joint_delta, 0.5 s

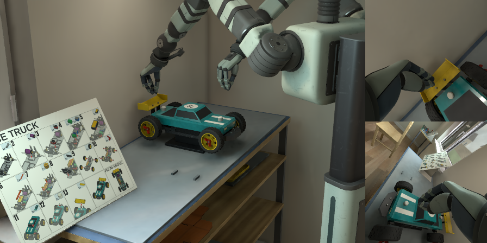R joints 139 -7 40 111 -15 -10 -57, 353 135 235, 0 8 -100, -6 100 8, 0, tips 13 35 104, 20 42 105, 5 41 105, -8 35 51. L joints 131 5 -3 90 10 -13 15, 597 283 190, -12 -7 -99, -90 -42 14, 0, tips 13 -34 105, 20 -42 106, 5 -42 106, -8 -34 55. Torso joints 778. Base. Camera -1040 1280 772, 77 -53 -35, -57 -82 -1

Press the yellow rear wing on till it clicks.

R324433527391529532401500t500503499i499498499m500498499r500500500 L481489503493508507505500t500494498i499504499m499503499r500500497 B500500500
